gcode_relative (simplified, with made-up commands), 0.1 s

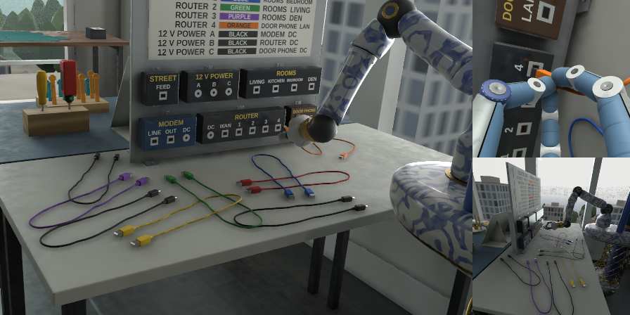R 639 148 878, 93 -20 -32, -27 24 -93, 3, tips 0 -4 142, 12 2 145, -11 5 145. Base. Camera -709 979 1315, 85 -41 -32, -41 -91 7

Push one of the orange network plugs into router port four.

G91 G1 X1.0 Y0.6 Z-0.3 A0.4 B-2.2 C-1.4 S2.9
